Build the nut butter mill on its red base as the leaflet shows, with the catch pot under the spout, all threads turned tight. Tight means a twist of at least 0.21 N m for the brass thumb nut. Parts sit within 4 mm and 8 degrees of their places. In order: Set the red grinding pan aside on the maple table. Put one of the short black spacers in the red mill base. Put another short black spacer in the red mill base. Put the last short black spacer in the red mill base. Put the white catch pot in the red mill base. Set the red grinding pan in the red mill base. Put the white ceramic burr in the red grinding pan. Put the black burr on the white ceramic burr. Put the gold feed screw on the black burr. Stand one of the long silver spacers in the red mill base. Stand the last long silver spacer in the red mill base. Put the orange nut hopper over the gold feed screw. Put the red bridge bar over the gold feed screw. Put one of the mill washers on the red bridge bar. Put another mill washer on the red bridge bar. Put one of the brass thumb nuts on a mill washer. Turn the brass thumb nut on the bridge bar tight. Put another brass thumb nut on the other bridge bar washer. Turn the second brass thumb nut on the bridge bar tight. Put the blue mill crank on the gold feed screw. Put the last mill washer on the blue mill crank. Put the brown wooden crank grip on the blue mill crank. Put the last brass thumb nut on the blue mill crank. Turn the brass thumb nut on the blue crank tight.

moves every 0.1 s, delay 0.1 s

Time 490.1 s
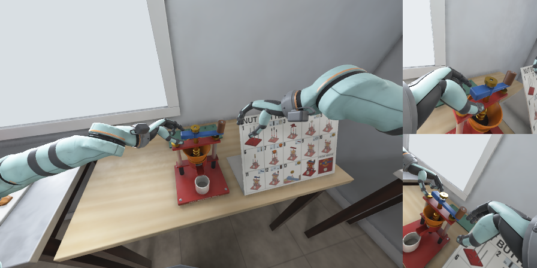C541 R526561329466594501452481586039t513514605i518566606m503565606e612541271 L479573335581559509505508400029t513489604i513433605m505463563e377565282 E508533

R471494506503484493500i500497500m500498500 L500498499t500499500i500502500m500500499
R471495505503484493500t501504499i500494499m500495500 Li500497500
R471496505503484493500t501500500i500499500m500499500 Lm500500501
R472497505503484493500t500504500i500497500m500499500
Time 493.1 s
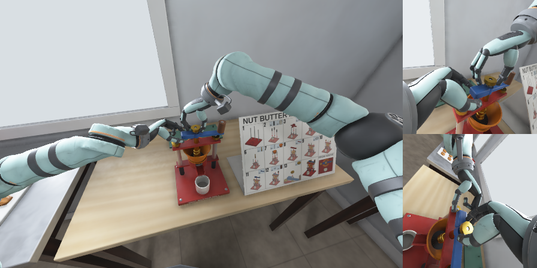C541 R491568337500600500405500530033t513516604i518562605m503562605e574543296 L480573335581558509504509401017t513481604i513440605m505463562e377565281 E508533

Lt500496500
Lt500499500i499500500
L501499499500500499500t500496499i500504499m500500499
L501500499500500498500t500492498i501508498m500500497
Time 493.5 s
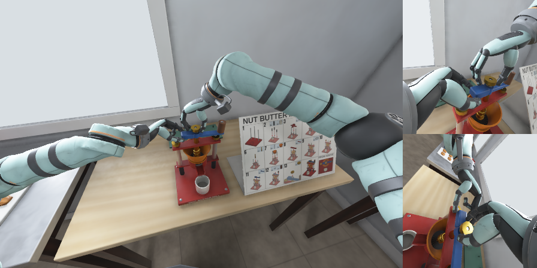C541 R491568337500600500405500530033t513516604i518562605m503562605e574543296 L480573335581558509504509401014t513479605i513441605m505463562e377565281 E508533

L500501499501500497500t501490497i502510497
L500501498501500496500m500500497
L501501498501500496500t500490498i501510498m500500497
L500501498501500497500
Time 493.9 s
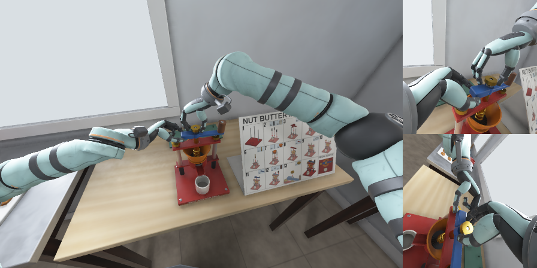C541 R491568337500600500405500530033t513516604i518562605m503562605e574543296 L480574335583555509505510401012t513477604i513443605m505463559e377568280 E508533

L500500498501500498500m500500497
hold
hold
Lm500500498
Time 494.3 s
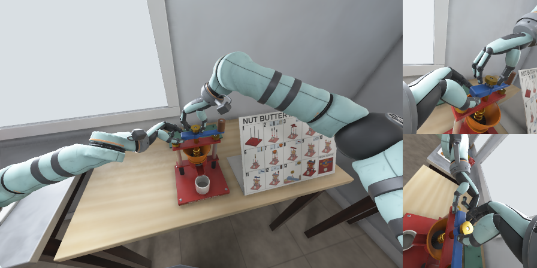C541 R491568337500600500405500530033t513516604i518562605m503562605e574543296 L479574335585552510505510401011t513477604i513442605m505463556e377570279 E508533

hold
R501499495
R503498485 Lm500499498
R507497485
R511498508
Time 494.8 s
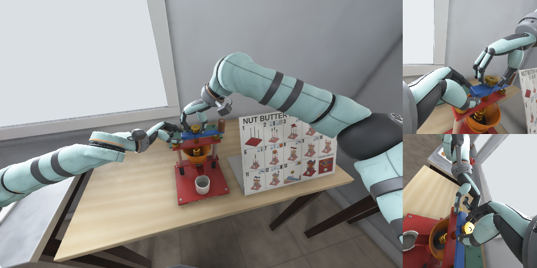C541 R491568335500600500405500530033t513516604i518562605m503562605e576543295 L480574334585552510505510401012t513477604i513442605m505463554e377570279 E508533

R509499527
R497499523
R486499506
R483499481
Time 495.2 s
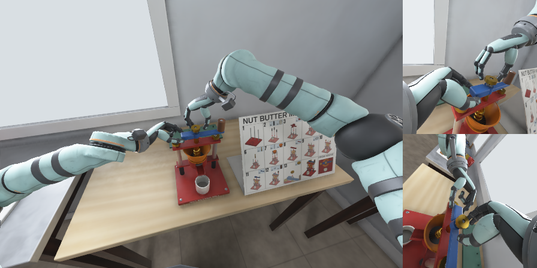C541 R493568341500600499405500530034t513516604i518563605m503562605e573543296 L479574335585552510505510401012t513477604i513442605m505462552e377570279 E508533

R490498466
R504498472
R515498491t504506500
R518499517t501502500
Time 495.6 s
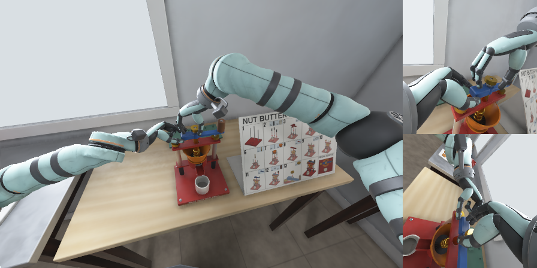C541 R489568332500600500405500530035t512515604i518562605m503562605e575542295 L479574334585552510505511401012t513477604i513442605m505462552e376570279 E508533

R512499531
R497500524
R486499506
R484498480
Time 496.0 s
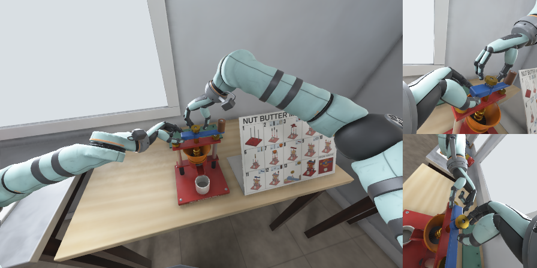C541 R492568341500600499405500530033t513517604i518563605m503562605e573543296 L479574335585552510505510401012t513477604i513442605m505462552e377570279 E508533

R490498466
R504498472
R515498491t504506500
R518498517t501502500
